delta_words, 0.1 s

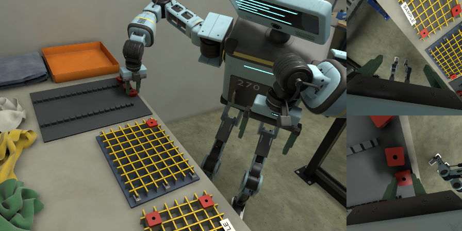R -118 696 1063, -1 100 1, 89 0 46, 37. L 293 473 533, 0 100 0, -91 0 42, 110. Base. Camera 730, 6 61 79, 99 -10 0

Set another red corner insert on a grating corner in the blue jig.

R up 7 tipaway 0 close 10
